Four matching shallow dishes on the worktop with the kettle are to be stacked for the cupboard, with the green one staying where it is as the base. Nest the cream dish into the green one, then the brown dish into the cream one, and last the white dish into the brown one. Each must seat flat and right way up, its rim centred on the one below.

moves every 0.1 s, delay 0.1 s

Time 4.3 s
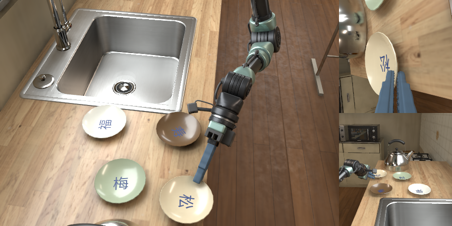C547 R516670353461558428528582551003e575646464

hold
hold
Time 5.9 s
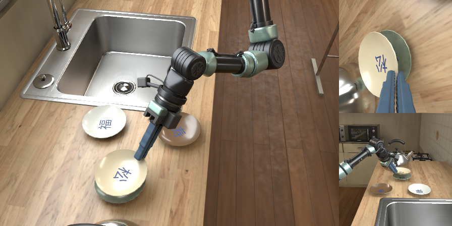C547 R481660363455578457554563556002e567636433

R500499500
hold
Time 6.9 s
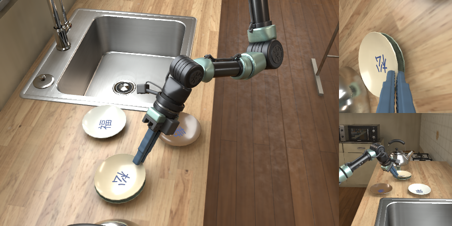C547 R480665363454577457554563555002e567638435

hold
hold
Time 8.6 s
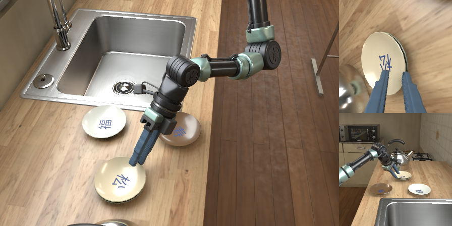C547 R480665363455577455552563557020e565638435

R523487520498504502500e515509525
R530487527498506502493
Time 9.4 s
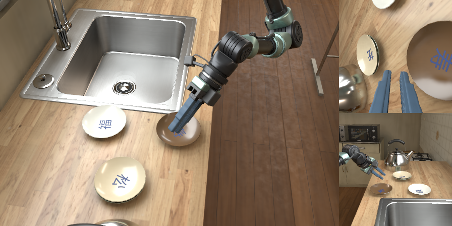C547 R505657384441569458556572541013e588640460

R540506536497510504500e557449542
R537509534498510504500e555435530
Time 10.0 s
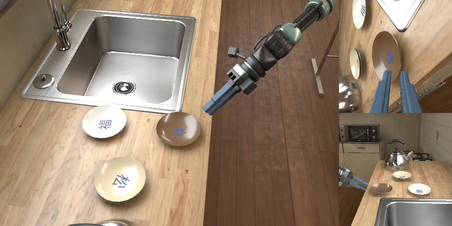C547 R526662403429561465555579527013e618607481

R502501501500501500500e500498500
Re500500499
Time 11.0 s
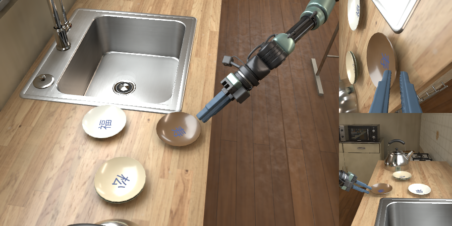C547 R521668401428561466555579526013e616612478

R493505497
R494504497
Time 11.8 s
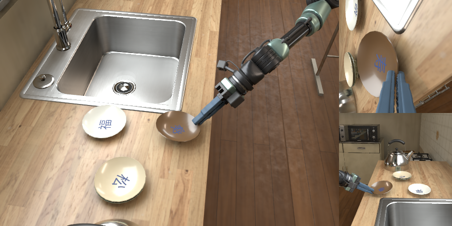C547 R518670399428561466555579526002e614616475

hold
hold
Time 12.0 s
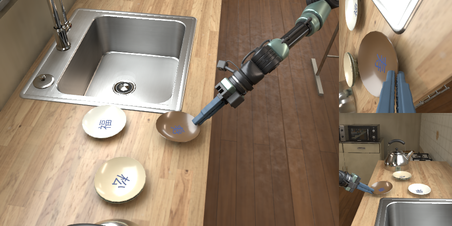C547 R518670399428561466555579526002e614616475

R497493497500500500500
R493485493501499499500
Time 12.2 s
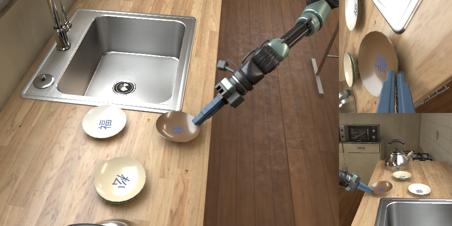C547 R518670399429561466555579526002e614616475

R486479487502497499500
R480478481502495498500
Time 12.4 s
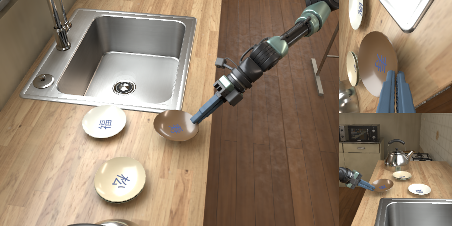C547 R516666397430562466556578528002e614617473

R474480474503493497500
R470484470504492497500
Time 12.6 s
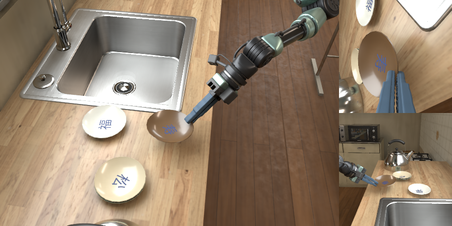C547 R511661393432565464556576532002e611621468

R467488467504491497500
R466491466504491497500
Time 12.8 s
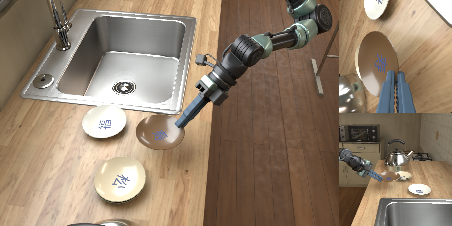C547 R504658386436568463556574538002e604626459

R466495466504491496500
R467497467504491496500
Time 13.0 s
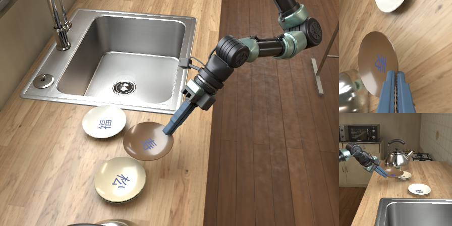C547 R496656378441571461555570544002e595631448

R469500470504491497500e464496459
R472502473503492497500e470491464
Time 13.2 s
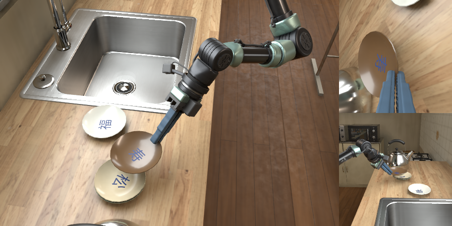C547 R489656371446574460554567551002e585632438

R479502479501495498500
R486503486501497499500
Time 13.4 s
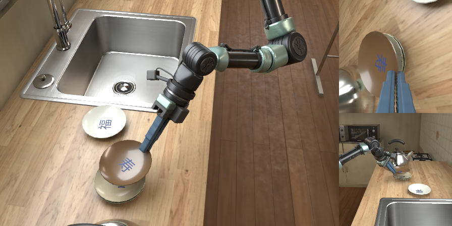C547 R483657366450577459553564556002e578630430

R494502492500498500500
hold
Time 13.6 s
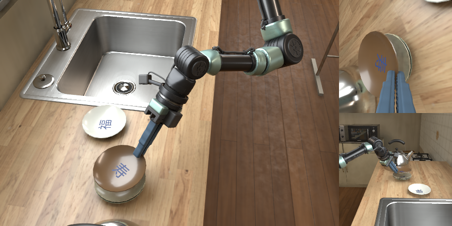C547 R481658363452578459552563557002e575629426

hold
hold
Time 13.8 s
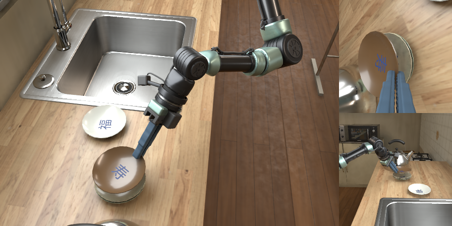C547 R481658363452577459552563557002e574629426

R500506500
R500512500
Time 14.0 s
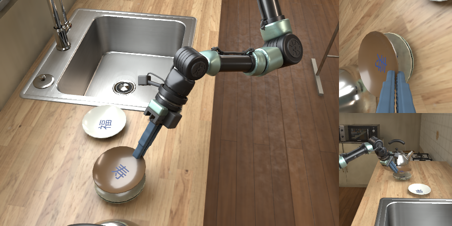C547 R481658363452577458552563557002e574629426

R500512500
R500510501
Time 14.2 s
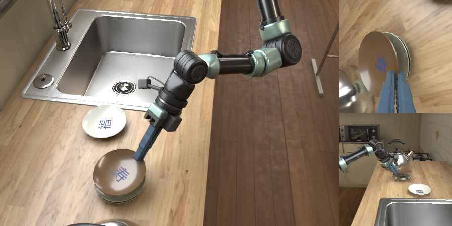C547 R481661363452577459552563557002e574630427

R500509501
R500507500500500500518
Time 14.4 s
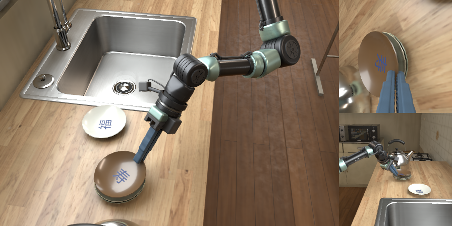C547 R481663363452577459552563557002e574631428

R500504500
hold
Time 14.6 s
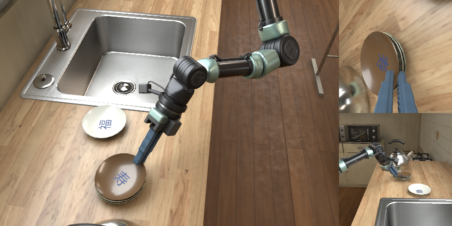C547 R481665363452577459552563557013e574632429

hold
hold
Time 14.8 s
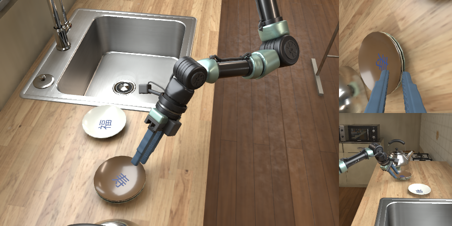C547 R481665363452577459552563557020e574632429

hold
R502494506499501500500e505498501
R503489514499502501500e509500506
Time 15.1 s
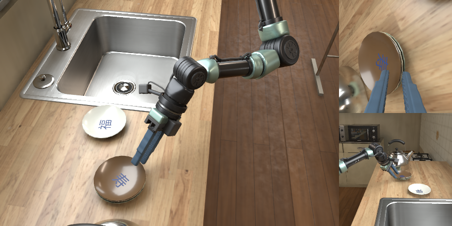C547 R481664364452577459552563557020e574632429

R502486527498505503500e512505515
R500485538496507504493e515509523
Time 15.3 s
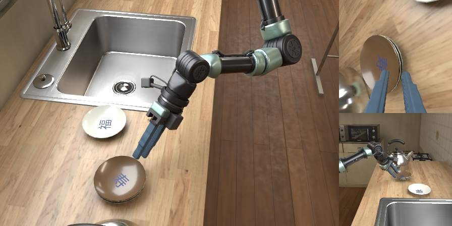C547 R482662368450576459553565555020e576632430

R497489545495509504500e516511528
R493494549494510505500e517510530
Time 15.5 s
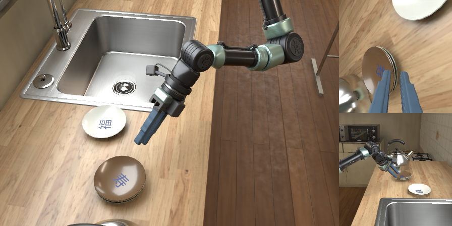C547 R482658377445573459553569549013e579634436

R491499551494511506500e519505529
R490504551494511505500e521500526
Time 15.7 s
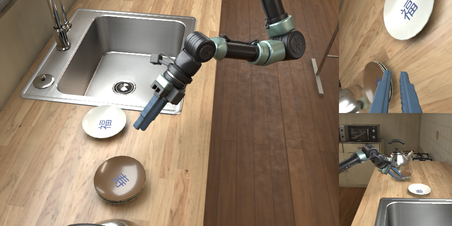C547 R480657388439568460554573542013e583636442

R490508548494510505500
R492510543495509505500
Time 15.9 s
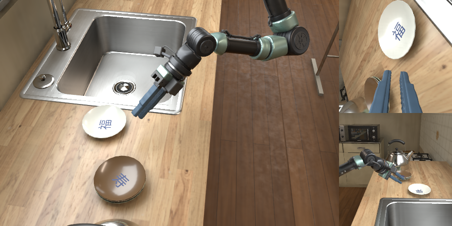C547 R478658399433564462554577534013e587636448

R494511532497507503500
R496510520499505501500
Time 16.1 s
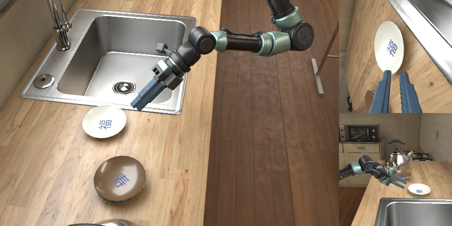C547 R476661407429560464553580527013e591635453

R498506509
R500502502500501500500
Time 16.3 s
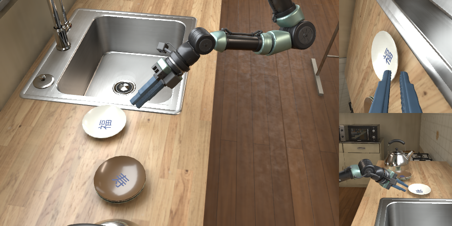C547 R475663411427559465554580525013e593635454

hold
hold
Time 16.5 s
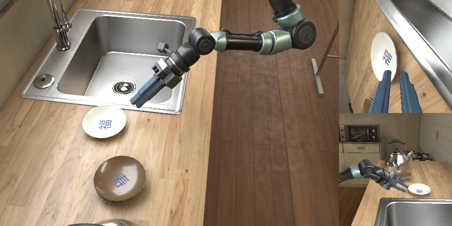C547 R475663411427559466554581525013e593634454

R495505497
R489510495
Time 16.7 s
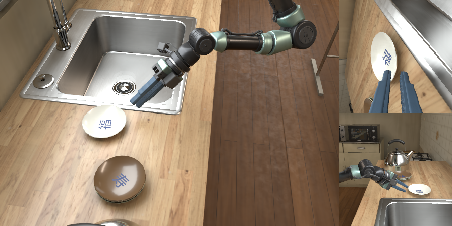C547 R475663411427559466554581525013e593634454

R486511495
R486511495
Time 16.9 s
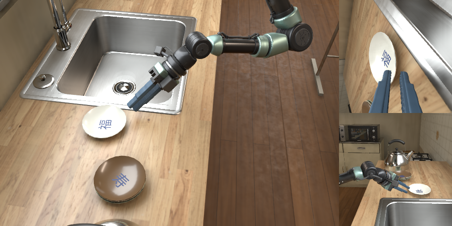C547 R472666410427559466554580525013e591636454

R489509495
R492506495
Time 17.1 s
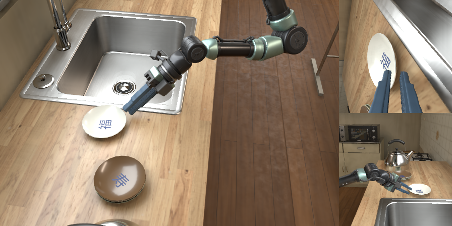C547 R469668408427559466554580525013e588638453

R492505496
R493504497
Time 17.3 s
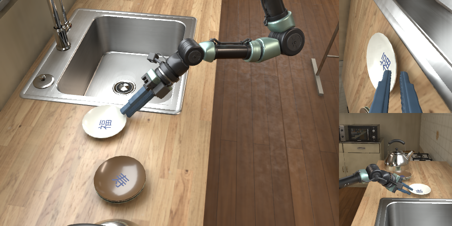C547 R468669407427559466554581525013e586639453

hold
R499500500
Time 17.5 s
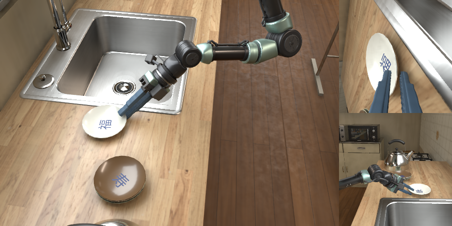C547 R466670407427559466554580525013e584639452

R500500500500500500487
hold
